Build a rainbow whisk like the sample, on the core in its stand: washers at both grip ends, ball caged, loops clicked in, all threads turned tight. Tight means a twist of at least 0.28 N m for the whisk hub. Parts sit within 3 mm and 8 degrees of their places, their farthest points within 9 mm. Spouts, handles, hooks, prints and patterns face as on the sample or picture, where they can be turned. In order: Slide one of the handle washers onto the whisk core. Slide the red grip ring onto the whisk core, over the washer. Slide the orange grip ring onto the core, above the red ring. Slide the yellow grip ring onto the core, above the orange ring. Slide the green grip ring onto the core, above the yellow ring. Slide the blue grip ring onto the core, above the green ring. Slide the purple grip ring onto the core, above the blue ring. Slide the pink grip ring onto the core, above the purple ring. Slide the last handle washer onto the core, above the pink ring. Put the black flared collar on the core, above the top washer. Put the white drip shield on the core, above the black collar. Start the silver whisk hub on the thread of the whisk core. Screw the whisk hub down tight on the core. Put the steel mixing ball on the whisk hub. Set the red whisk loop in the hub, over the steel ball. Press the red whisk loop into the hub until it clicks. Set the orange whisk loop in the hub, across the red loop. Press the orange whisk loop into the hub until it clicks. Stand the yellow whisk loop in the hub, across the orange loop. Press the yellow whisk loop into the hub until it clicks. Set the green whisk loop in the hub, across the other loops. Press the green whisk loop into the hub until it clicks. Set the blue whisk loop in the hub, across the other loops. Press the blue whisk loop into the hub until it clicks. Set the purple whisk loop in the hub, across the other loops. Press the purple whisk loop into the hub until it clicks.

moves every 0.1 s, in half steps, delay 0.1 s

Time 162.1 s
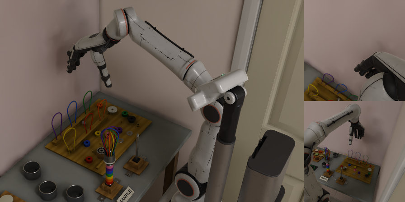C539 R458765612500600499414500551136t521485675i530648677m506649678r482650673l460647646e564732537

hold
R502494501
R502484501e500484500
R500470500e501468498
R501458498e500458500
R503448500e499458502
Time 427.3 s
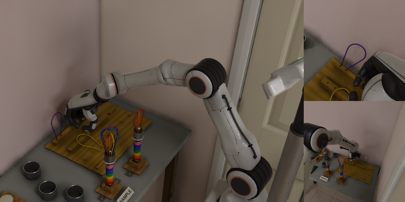C539 R449834615500600496411502546003t525549654i526584657m509562605r486557594l469556584e553719553

hold
hold
hold
hold
R502498501499498502500
hold
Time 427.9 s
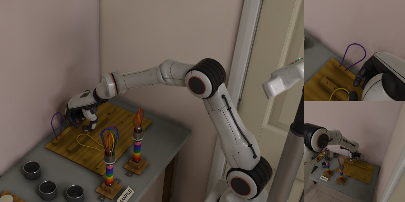C539 R449834615500600496411502546003t525549654i526584657m509562605r486557594l469556584e553719553

hold
hold
R501498498
hold
R500498497
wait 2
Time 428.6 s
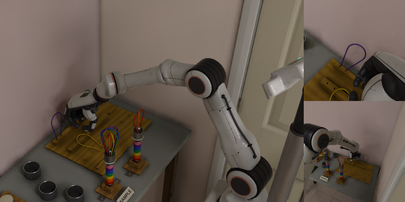C539 R448834615500600495411502545003t525549654i526584657m509562605r486557594l469556584e553719554

hold
R501500498500502500500
R498504499
R497506497502504501500
R497506497500504503500
R497506497500504503500
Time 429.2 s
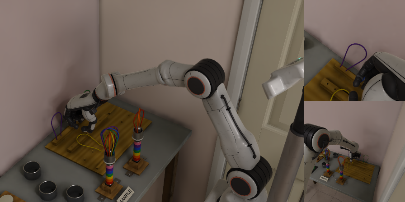C539 R448835615500600496412502547003t525549654i526584657m509562605r486557594l469556584e552719553

R497508497
R495508496500504500500
R495506496499504502500
R497506497500504503500
R500508497500504503500
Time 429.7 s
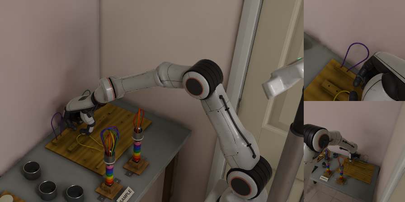C539 R446838614498600495413501550003t525549654i526584657m509562605r486557594l469556584e551720554

R498510496
R497510497500502500500
R498510499500502500500
R501508498
R503508500
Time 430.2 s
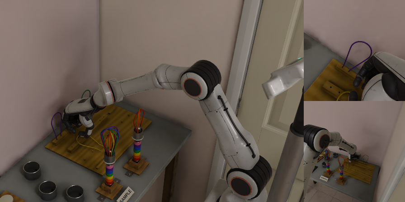C539 R445841614497600495415500552003t525549654i526584657m509562605r486557594l469556584e550721554

R503508500
R503508500
R503508500
R503506500
hold
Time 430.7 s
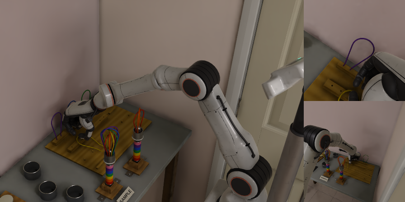C539 R445843614497600495415500552003t525549654i526584657m509562605r486557594l469556584e549722554

hold
hold
Rt500505500i501495500
hold
Ri500495500
Rt500503500i500495500
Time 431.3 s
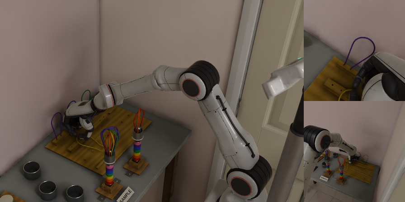C539 R445844614497600495415500552000t525553654i526580657m509562605r486557594l469556584e549722555

Ri500495500
Rt500503500i501495500
Rt500503500
Rt500504500i500498500
Rt500499500i500499499
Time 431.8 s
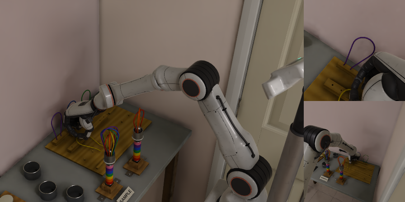C539 R445844614497600495415500552000t525556655i527575657m509562605r486557594l469556584e549722555

Rt500501499i500497498m500500497r500500498l501500498
Rt500502499i500496498m500500495r500500496l501501497
Rr500500496l501501496
Rt500502499m500500496r500500496l500501497
Rm500500496r500501497l500500497
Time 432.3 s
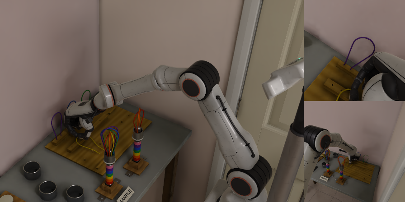C539 R445844614497600495415500552000t524556655i527574657m509562601r486557590l470556581e549722555

R501496498r500501497l500500498
R501492498
R503488500
R504486498
R505482497r499501499
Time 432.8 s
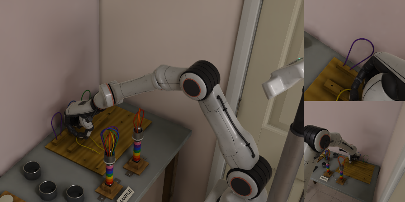C539 R445842614497600495415500552000t524556655i527574657m509562597r486558587l470557578e549722554

R505480497
R505480497
R504486498
R503492500
hold
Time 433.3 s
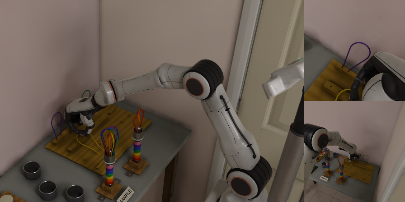C539 R446838613497600495415500552000t524556655i527573656m509562597r486559586l469557578e551720553

hold
R505490491498500499500
R508482481498498496500
R511476475498496496500r500500501
R513476472497496495500m500500501l501500501
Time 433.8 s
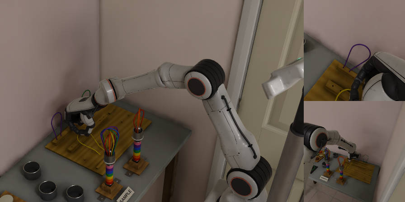C539 R447836610499600494414502551000t524556655i527573656m509562597r486559586l469557578e552719552

R516474472495498493500i500499499
R516474475495498493500r500500501
R521474478495498493500m500500501
R526474482495498493500i500499500
R527474484497500495500l500500501
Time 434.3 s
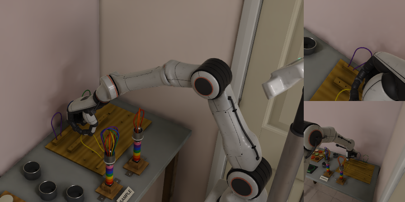C539 R452830604504600491413508549000t524556654i527574656m509562598r486558588l470557579e556715548

R526478485497500495500
R524482487495500493500r500500501
R522482490495500493500
R520482488
R522482487498500496500
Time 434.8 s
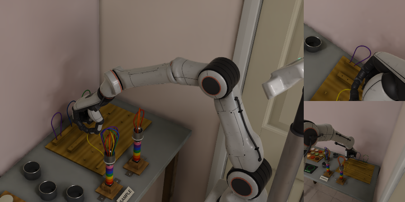C539 R458824600509599488414514549000t524556654i527574657m510562598r486558588l469557580e561712544

R523484485
R524486487
R524488487
R527488487
R526492485
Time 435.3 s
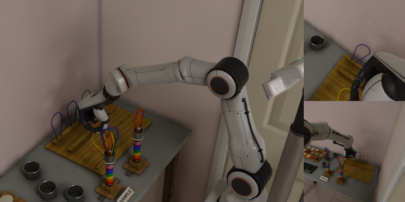C539 R464820596510599488414515549000t524556654i527574657m510562598r486558588l469557580e566709541

R527492484
R527494484
R529496485
R529498485
R529500485
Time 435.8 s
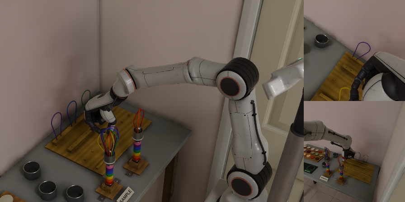C539 R471818592510599488414515549000t524556654i527574657m510562599r486558588l469557580e573706537

R526502485
R520502488
R514502493
hold
hold
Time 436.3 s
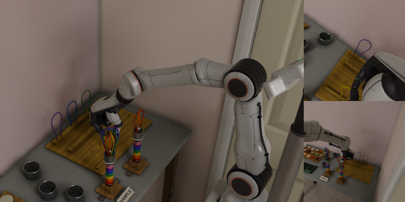C539 R476818590510599488414515549000t524556654i527574657m510562599r486558588l469557580e577704534

hold
R505504504501498498500i500498499r500500499
R506502508504498498500l501500499
R507502511504498498500m499500499r500500498
R505504512505498497500l501500498
R504504511
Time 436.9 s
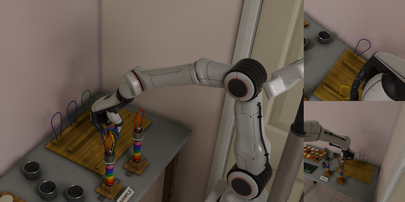C539 R476817591511599490414515549000t524556654i527574656m509562598r486558587l470557579e577704534

R503504508504500498500
R503502505
R500500503
R499496502m500500499
R499492502
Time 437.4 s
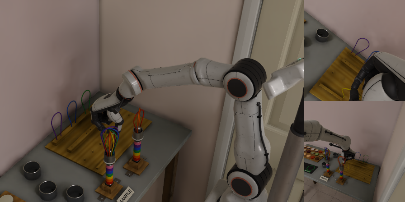C539 R477818593512599492414515549000t524556654i527573656m509562598r486558586l470557578e577704534

R499490502
R497486503
R497486503
R499488502
R500492500
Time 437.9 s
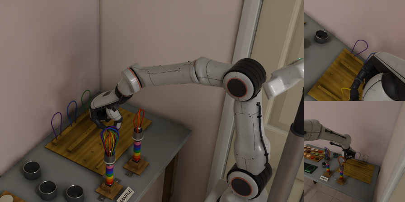C539 R476815594512599493414514549000t524556654i527573656m509562597r486558586l470557578e577704534

hold
hold
hold
R503488497
R501476496
R500458494
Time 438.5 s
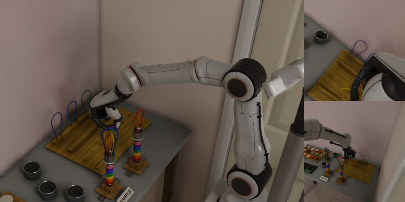C539 R476813594513599492414515549000t524556654i527573656m509562597r486558586l470557578e577704534

R502442491500496500500
R510420488497486500500
R519406484493478502500
R524402481492470501500
R528406479492466501500
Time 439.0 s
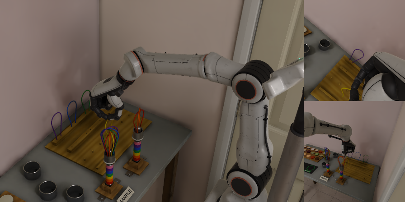C539 R477796591512599492410514541000t524556654i527573656m509562597r486558586l470557578e584703530

R528412479490464499500
R530416481488464498500
R530418481488464498500
R531420482488466498500
R531422485488466495500
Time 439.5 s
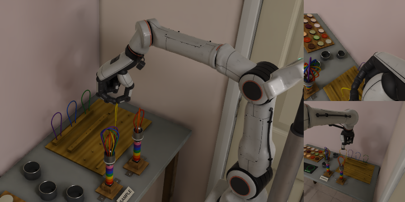C539 R484772585514598490401515508000t524556654i527573656m509562597r486558586l470557578e588702528

R533424486488464495500
R537428487488464495500
R540434490487466494500
R545444496487468491500
R547460503488472490500
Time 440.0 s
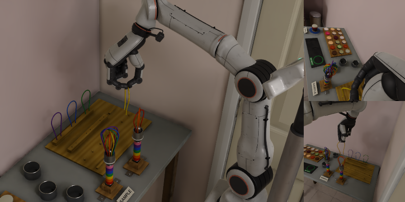C539 R494752581520597487405516475000t524556654i527573656m509562597r486558586l470557578e585703532

R542480509489480491500
R532498512492488494500
R518504507494494495500
R507504504
hold
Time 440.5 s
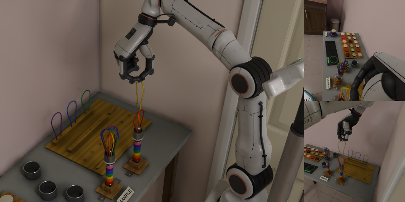C539 R503747583527595485411518458000t524556654i527573656m509562597r486558586l470557578e581704537

hold
R503502497501502498500
R503506497
R504510498
R503518500
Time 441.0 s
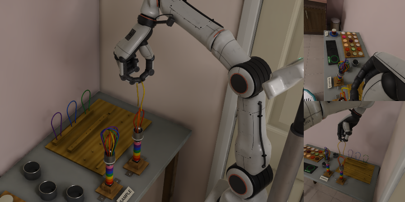C539 R504748583528595484411520459000t524556654i527573656m509562597r486558586l470557578e581704537

R503534500
R503552500
R501564498502502501500
R501566498
R503560500
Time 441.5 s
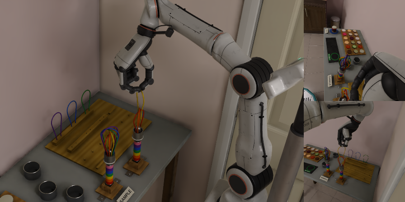C539 R504760583528595484411520459000t524556654i527573656m509562597r486558586l470557578e583704535

R503554500
R503538500
R503522500
hold
R501500498
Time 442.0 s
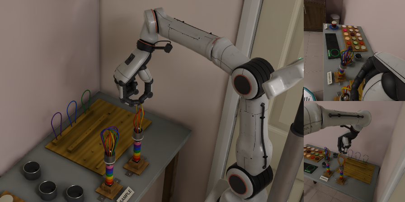C539 R504772583528595484411520460000t524556654i527573656m509562597r486558586l470557578e583703534

hold
hold
hold
R503502500
R502504501
R500504500
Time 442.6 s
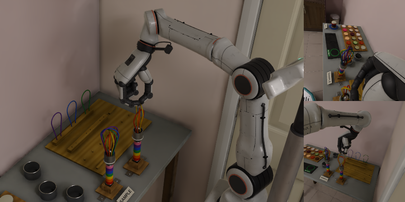C539 R504773583528595485410520460000t524556654i527573656m509562597r486558586l470557578e584703534

R501504498
R503504500500498500500
R503502500
R500504500
R501508498
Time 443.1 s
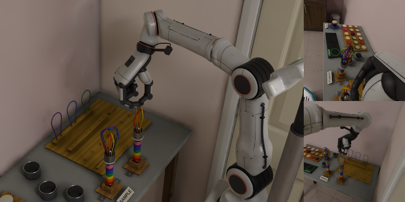C539 R504774583528595485411520459000t524556654i527573656m509562597r486558586l470557578e583703535

R503510500
R503510500
R501508498
R501508498
hold
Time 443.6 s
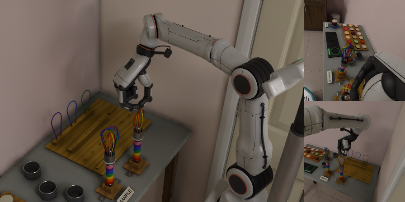C539 R504777583528595485411520459000t524556654i527573656m509562597r486558586l470557578e583703535

hold
hold
Rt500501500
Rt499500500i500499500
Rt500499500i500501500
Rt500498500i500502500
